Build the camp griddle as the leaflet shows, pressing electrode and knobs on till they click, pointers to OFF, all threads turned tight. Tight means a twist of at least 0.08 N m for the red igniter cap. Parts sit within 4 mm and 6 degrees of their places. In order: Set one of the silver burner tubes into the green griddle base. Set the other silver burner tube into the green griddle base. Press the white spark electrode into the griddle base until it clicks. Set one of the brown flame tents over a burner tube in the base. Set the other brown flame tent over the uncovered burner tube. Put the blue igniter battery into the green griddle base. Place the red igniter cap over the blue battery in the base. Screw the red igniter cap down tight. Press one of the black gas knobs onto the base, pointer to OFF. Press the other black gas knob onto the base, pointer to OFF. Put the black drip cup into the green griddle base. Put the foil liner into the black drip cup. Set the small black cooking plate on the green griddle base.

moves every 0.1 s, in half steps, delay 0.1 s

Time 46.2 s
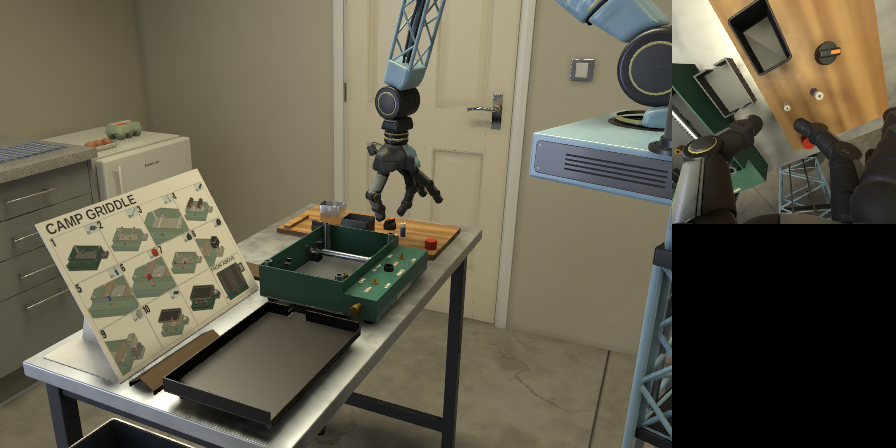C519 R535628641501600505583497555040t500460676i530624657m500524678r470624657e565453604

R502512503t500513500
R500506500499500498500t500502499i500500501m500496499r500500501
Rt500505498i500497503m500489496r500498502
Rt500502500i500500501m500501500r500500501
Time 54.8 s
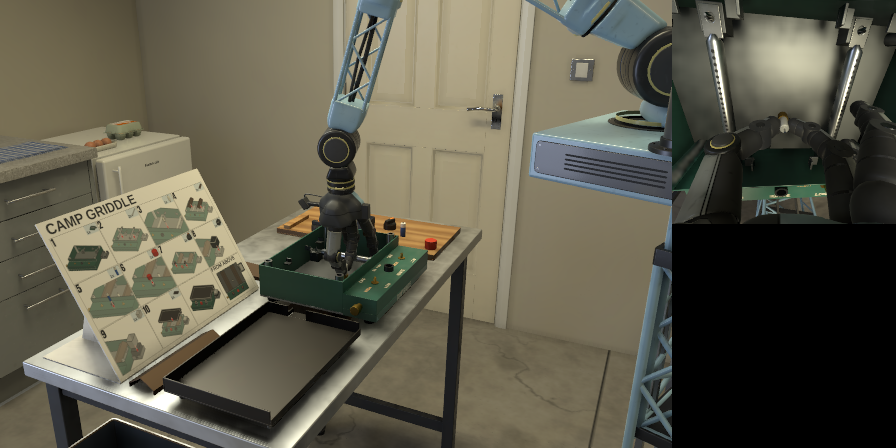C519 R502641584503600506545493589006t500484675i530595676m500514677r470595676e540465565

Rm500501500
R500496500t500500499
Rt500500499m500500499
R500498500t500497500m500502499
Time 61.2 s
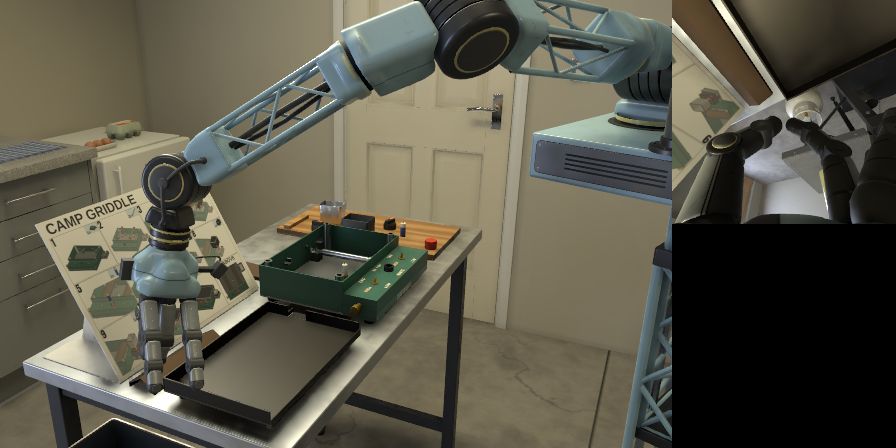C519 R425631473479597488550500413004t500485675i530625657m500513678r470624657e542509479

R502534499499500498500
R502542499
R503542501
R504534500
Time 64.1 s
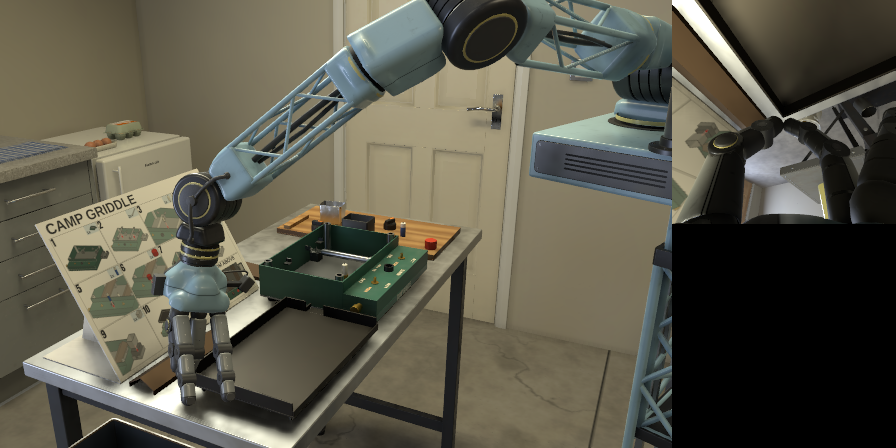C519 R435639477480597488550499413000t500487675i530625657m500509677r470624657e544506478

R501476521495512499500e495476515
R502470538491524493500t500497500m500505501e492468526
R501468564485542490500t500494500m500507501
R503476582480556486500t500491500m500510500
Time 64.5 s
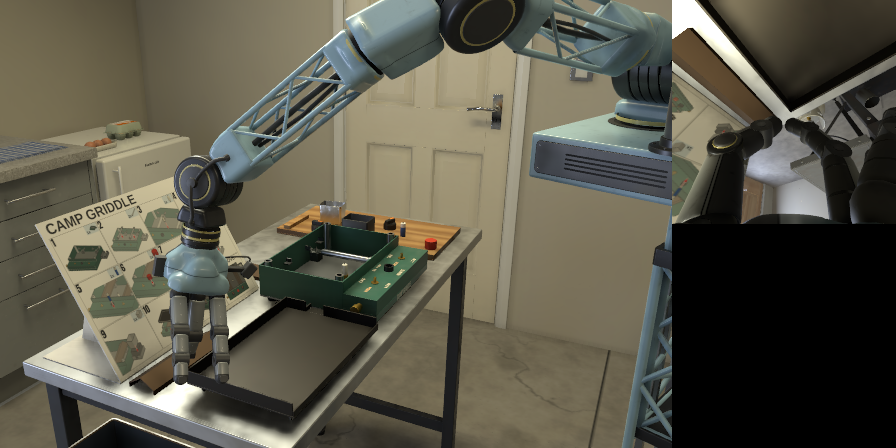C519 R435633483480597486538494408004t500485676i530625657m500512678r470624657e543501480

R503486598478564483500t500489500m500511500
R503494606477568481500t500488500m500512500
R503504603477566481500t500487500m500512500
R503510594480560482500t500487500m500512500
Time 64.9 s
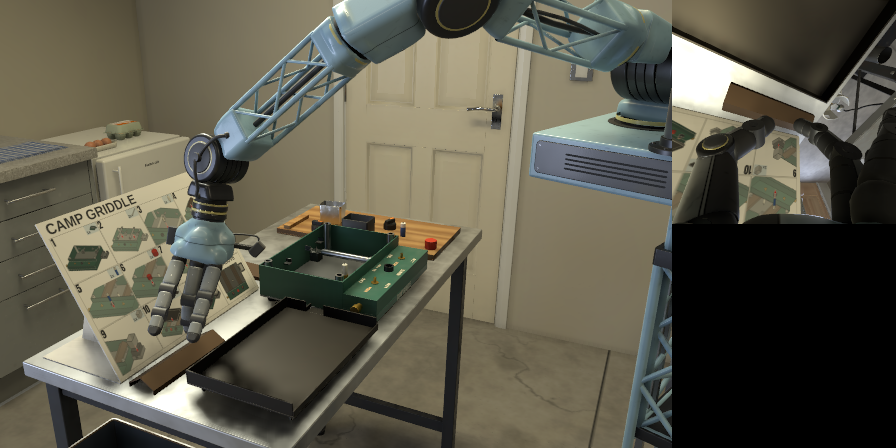C519 R436631504483596478489476403028t500473676i530625657m500525678r470624657e538496491

R503516575484548484500
R502520555488536488500
R502518531493522492500
R500512516498510497500
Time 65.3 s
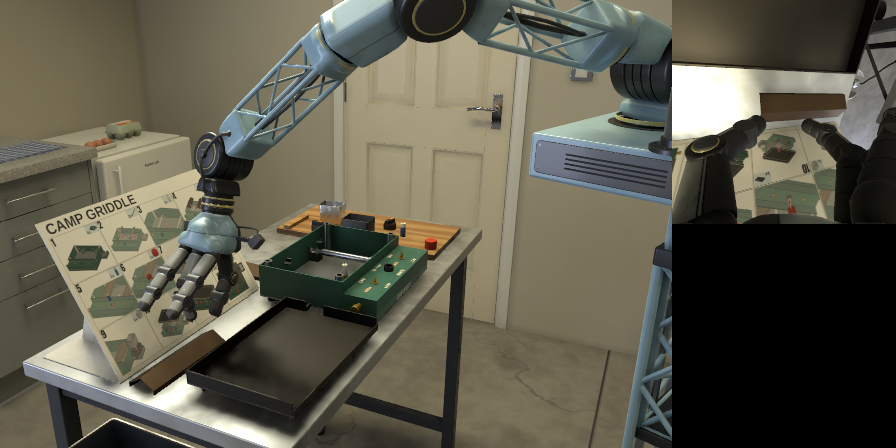C519 R437635518485595473456469416049t500463676i530625657m500535678r470624657e533498502

hold
hold
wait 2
R501508502
R503518501
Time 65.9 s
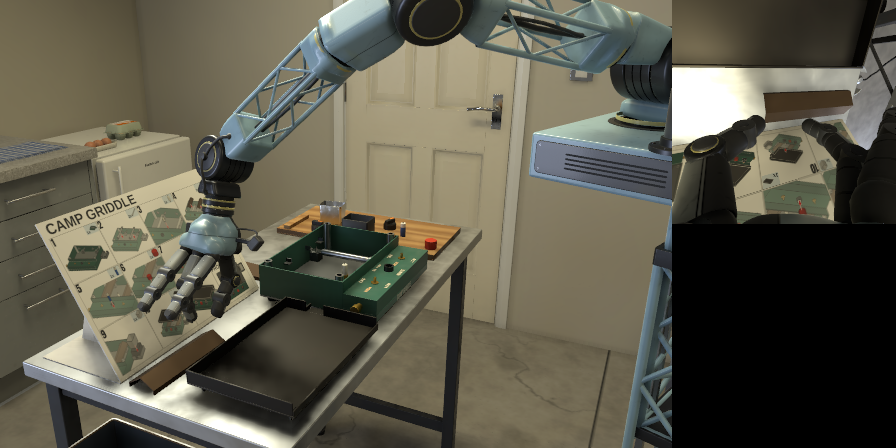C519 R437636519485595473454469417050t500462676i530625657m500535678r470624657e532500503

R503530501500498500500
R503536501
R503536501500498500500
R499526498
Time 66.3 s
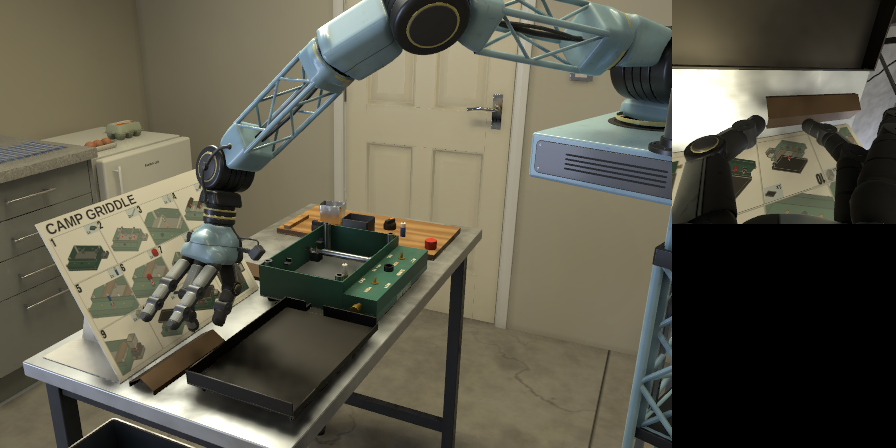C519 R437641519485595473454469417050t500462676i530625657m500535678r470624657e531504504

R496516493
R495508487
R490502480499498498500
R487500475500498496500m500501501
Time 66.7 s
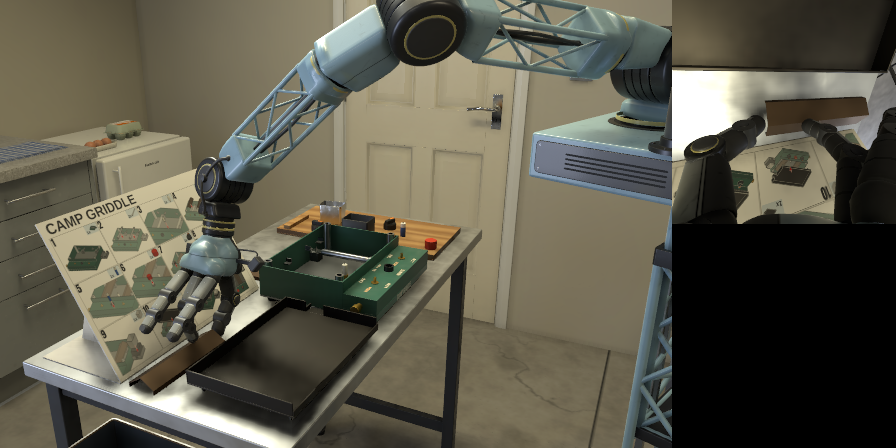C519 R436645518486595472455469416049t500462676i530625657m500535677r470624657e530507504

R485500474500498496500
R485500472497498495500
R485502472497498495500
R484502470497498495500
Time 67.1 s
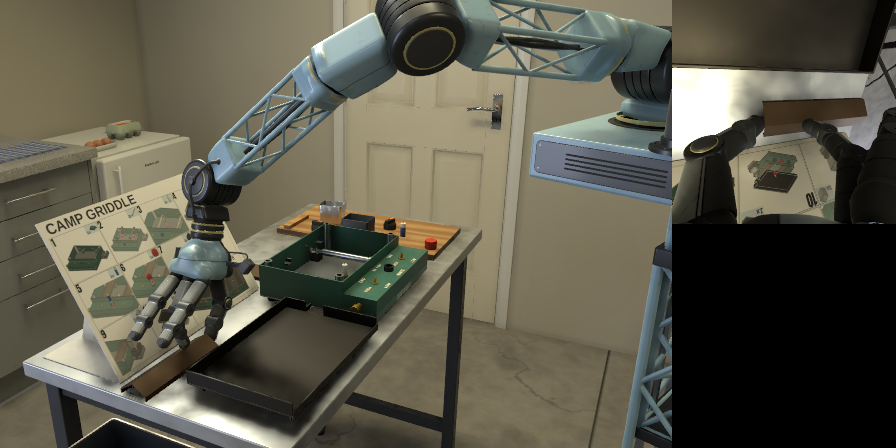C519 R433645512489595471455469416051t500462676i530625657m500536678r470624657e530511503

R484502470497498495500t500501500
R487502470496498493500
R489502474496498493500
R495502475496498493500
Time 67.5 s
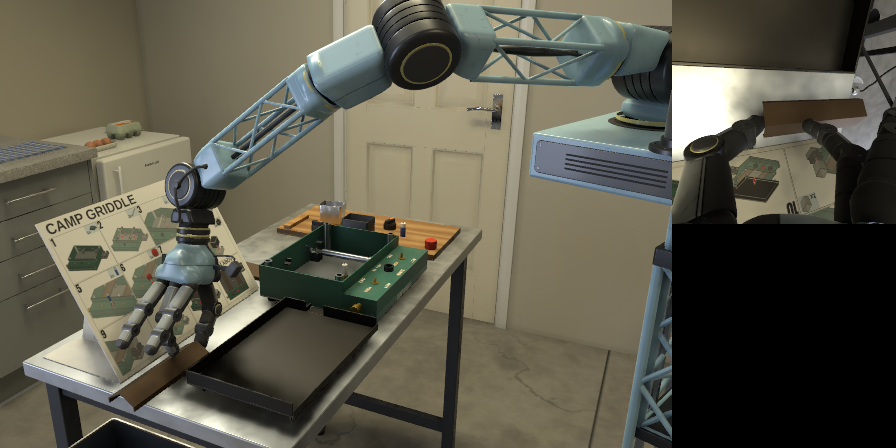C519 R430645506494595469455469416051t500462676i530625657m500536678r470624657e528517504

R501502474495498491500
R503502475497496490500
R507502480498496492500
R512502481496498493500
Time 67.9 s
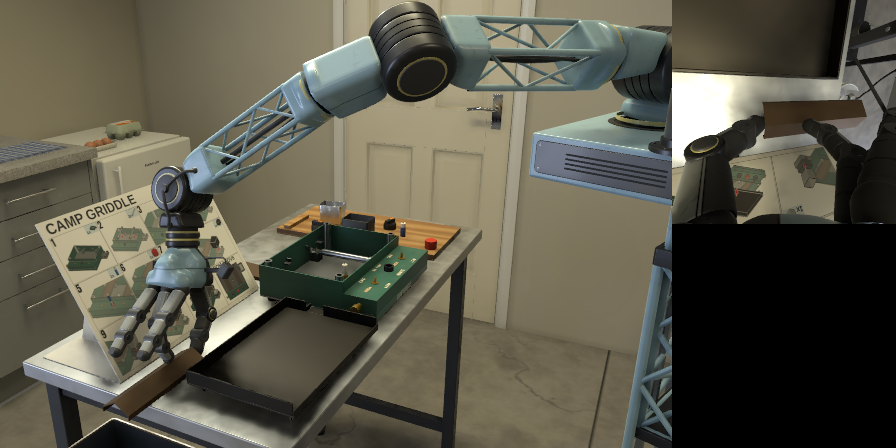C519 R429645501500594466455469416051t500462676i530625657m500536678r470624657e527521506

R514502480495498491500
R514502480495496491500
R513500483
R517500485499498494500m500499500
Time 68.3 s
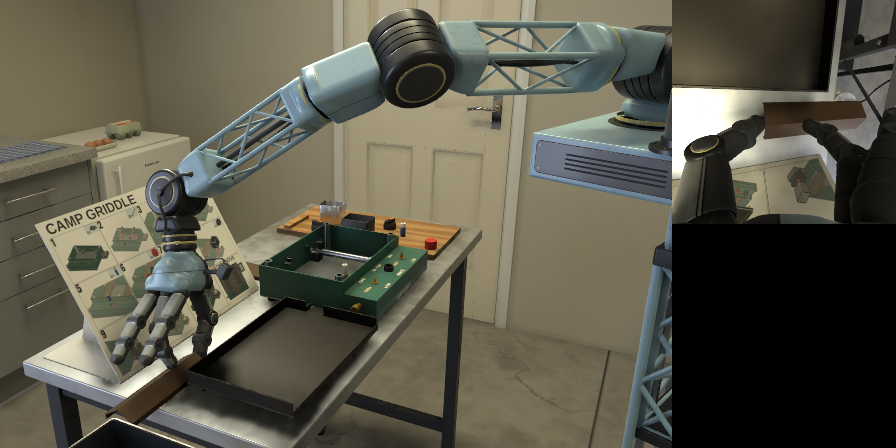C519 R432645496506593463455469416051t500462676i530625657m500536678r470624657e527524507

R519500484499498494500
R518502487
R515502491498498497500
R511500491
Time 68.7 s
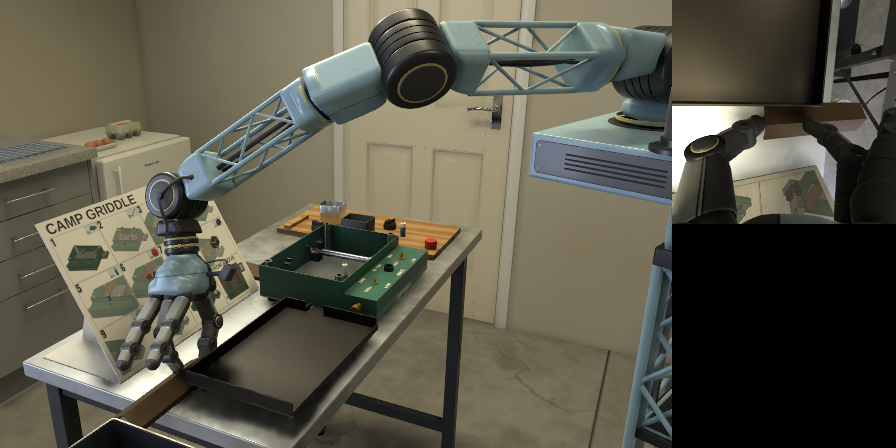C519 R435646493509592461455469416051t500462676i530625657m500536678r470624657e528523505

R505500497
Rm500498500
hold
hold
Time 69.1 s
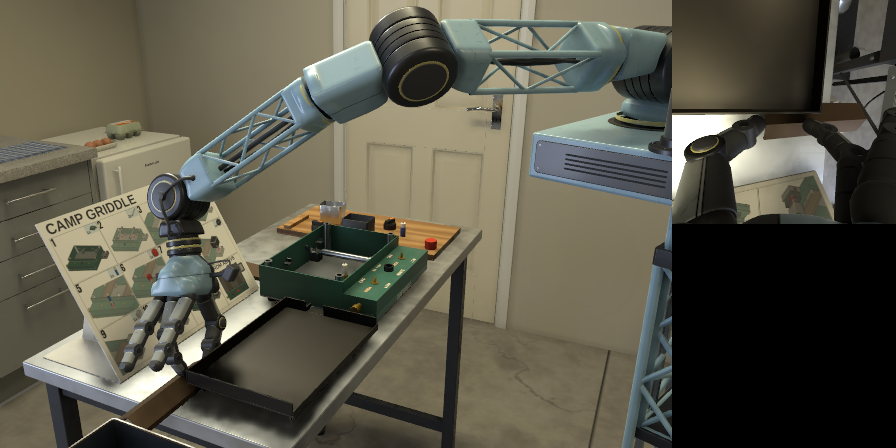C519 R437645492510591461455469416051t500462676i530625657m500536678r470624657e528523505

R498502501502504499500
R497502502502508496500
R497502502500512496500
R496502505498514497500
